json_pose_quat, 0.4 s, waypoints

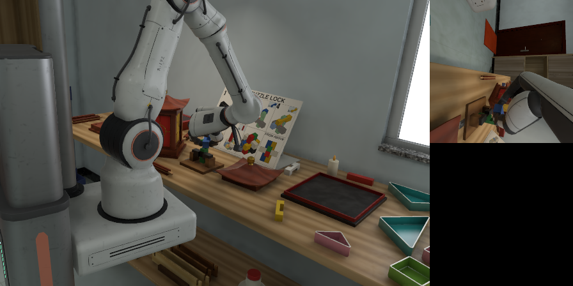R 456 279 136, 46 59 -67, -77 64 3, 8, tips 21 44 176, 23 83 178, 9 64 89, -14 61 79, -31 60 72. Base. Camera -270 -795 585, 55 77 -33, 82 -57 5
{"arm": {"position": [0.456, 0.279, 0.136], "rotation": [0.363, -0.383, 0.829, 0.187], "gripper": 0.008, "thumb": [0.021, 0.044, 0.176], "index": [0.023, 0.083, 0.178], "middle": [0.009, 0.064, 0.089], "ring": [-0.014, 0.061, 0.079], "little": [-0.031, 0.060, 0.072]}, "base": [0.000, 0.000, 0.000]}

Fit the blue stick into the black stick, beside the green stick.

{"arm": {"position": [0.464, 0.360, 0.151], "rotation": [0.404, -0.188, 0.889, 0.103], "gripper": 0.000, "thumb": [0.023, 0.066, 0.169], "index": [0.026, 0.061, 0.169], "little": [-0.030, 0.059, 0.072]}}
